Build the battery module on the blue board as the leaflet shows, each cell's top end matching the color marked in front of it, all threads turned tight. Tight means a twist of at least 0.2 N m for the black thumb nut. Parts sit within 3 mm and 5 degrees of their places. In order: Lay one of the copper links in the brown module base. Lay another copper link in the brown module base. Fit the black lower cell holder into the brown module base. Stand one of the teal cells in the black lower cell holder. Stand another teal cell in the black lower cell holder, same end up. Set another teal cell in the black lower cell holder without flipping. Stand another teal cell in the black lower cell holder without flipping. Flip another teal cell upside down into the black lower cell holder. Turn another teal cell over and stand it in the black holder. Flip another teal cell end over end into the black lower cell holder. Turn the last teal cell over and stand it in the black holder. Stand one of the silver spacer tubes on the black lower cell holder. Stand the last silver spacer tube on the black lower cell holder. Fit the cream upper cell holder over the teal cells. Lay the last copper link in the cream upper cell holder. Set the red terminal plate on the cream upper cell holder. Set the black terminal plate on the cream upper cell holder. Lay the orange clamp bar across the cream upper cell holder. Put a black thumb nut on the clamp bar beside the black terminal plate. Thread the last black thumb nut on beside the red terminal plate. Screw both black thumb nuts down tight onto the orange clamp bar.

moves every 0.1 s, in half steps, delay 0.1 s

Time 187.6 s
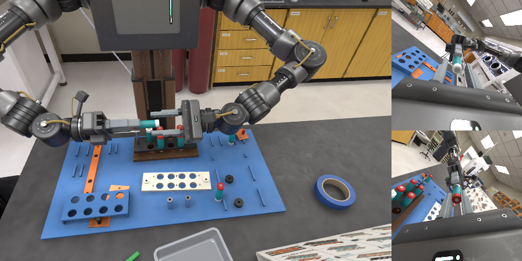C543 R467612372599500514507413450020e346591398 L474612373401500486488450586041e588590426

hold
hold
hold
hold
hold
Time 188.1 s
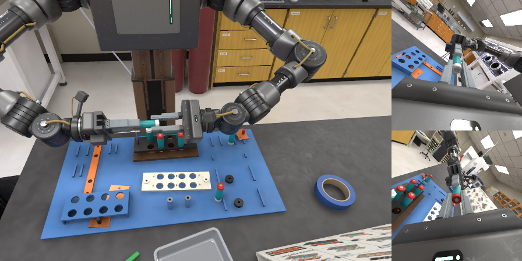C543 R467612372599500514507413450020e346591398 L474612374401500486488450586020e588590426

hold
hold
hold
hold
L502500501
hold
hold
hold
R498500501500500500521
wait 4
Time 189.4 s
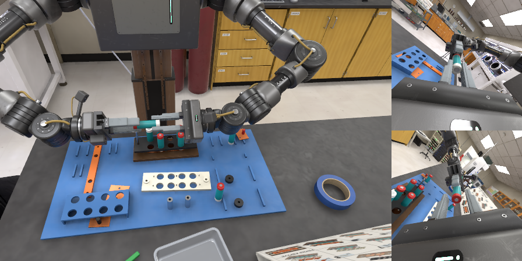C543 R467612372599500514507413450041e346591398 L475612374401500486488450586020e588590426

hold
R496500499 L504500501
R485500498e490490503 L513500503
R464500495 L516502504500498494500
R441498495 L508508508504498484500
R421498507 L495514512509496471500
R412500526 L484524519513494455500e502432477
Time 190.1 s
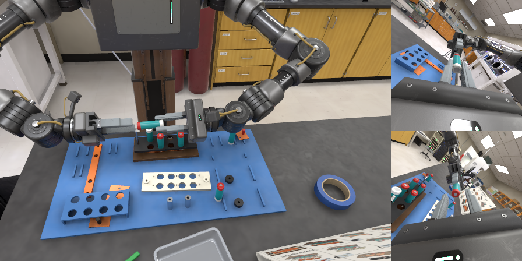C543 R459612372599500514507413450041e339588402 L477613374401507485484449585020e591586427

R412500544 L479530522516492442500e490410461
R426500555 L478534527518492435500
R443500550 L481536528519492433500
R462500537 L485536529519492431500
R478498520 L487536528519492431500
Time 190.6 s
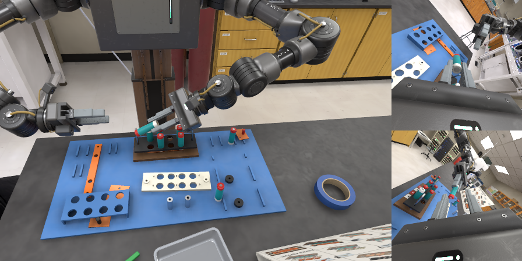C543 R441612382599500513507413450041e325584415 L472622381418555484454453575020e583564415

L487534528519492431500
L489532528519492431500e354390433
L489528530519492431500
L489526530517490433500
L490524532518490435500
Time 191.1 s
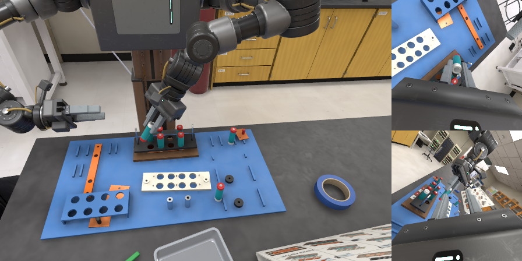C543 R439612384599500514507413450041e324584415 L470630387463592491428478566020e548540400

L491528527516492444500
L494540522513494457500
L495544514507496473500
L500540508
L501528504501500498500
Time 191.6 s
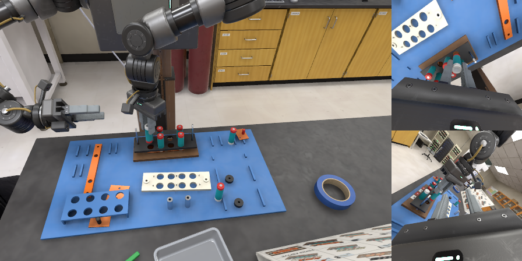C543 R439612384599500514507413450041e324584415 L468638392500600499420500560020e521540398

hold
hold
hold
hold
hold
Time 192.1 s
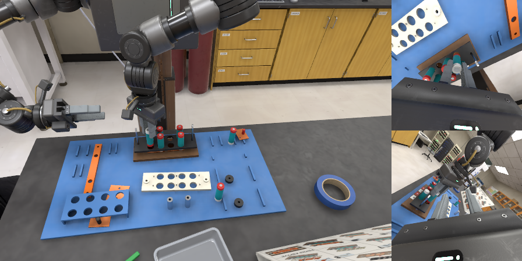C543 R439612384599500514507413450041e324584415 L468641393500600500420500561020e521541397

L502504499
L502508499
L500512500
L498514501
L500516500
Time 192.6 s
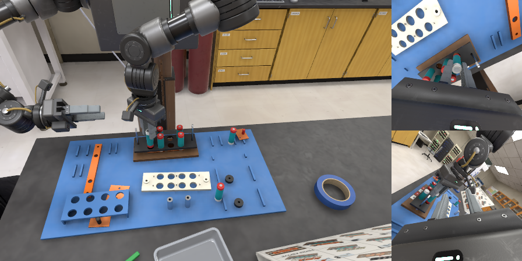C543 R439612384599500514507413450041e324584415 L468643392500600500420500561020e521543397

L500516500
L502516499
L501516502
L501514502
L501510502
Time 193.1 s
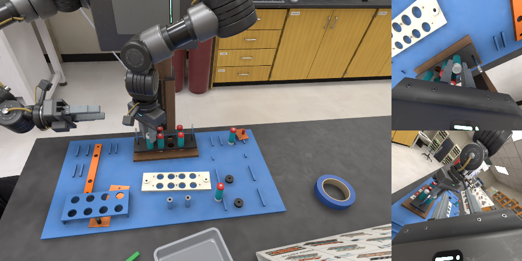C543 R439612384599500514507413450041e324584415 L468647392500600500420500560020e520546397

hold
hold
L500502500500500500510
L500502500500500500508
hold
L500500500
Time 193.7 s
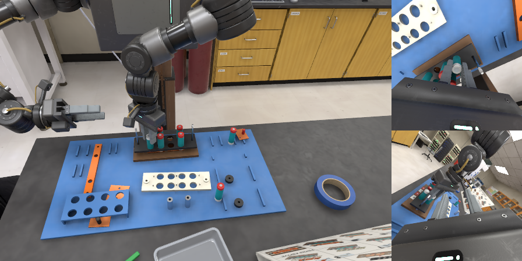C543 R439612384599500514507413450041e324584415 L468648393500600500420500561028e520547396

L500496500
L500486500
L501474502
L504452501e506458507
L511438503500500500513
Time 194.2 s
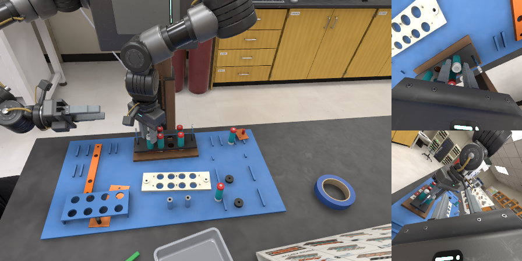C543 R439612384599500514507413450041e324584415 L468645393500600500420500561028e521543397

L533442506
L560462515
L588482518
L607492521
L616498523
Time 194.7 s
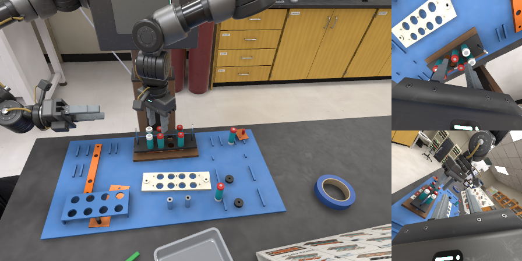C543 R439612384599500514507413450041e324584415 L481634395500600499420500561041e537535399

L616498525e609488527
L614498525e606486534
L614496525
L614498525
L616498525
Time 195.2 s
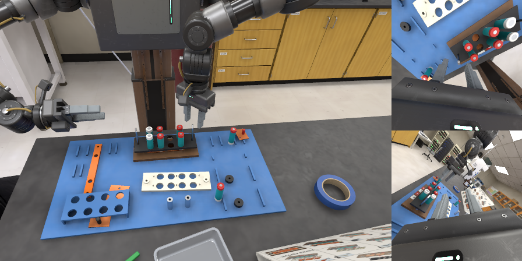C543 R439612384599500514507413450041e324584415 L509634401499600500420500561041e565533408

L614498523
L610498522e596500565
L592506519e578506558
L571514516e553508544
L540522510e528516521
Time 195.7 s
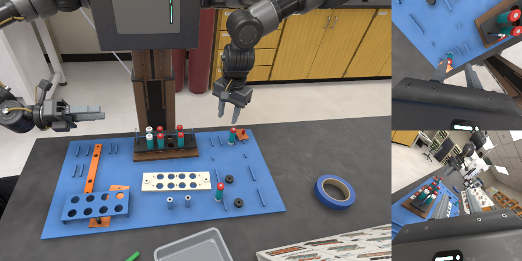C543 R440612384599500514507413450041e324584415 L535634406499600500420500561041e587534422

L518524504e509522504
L504518499
hold
L500502500
hold
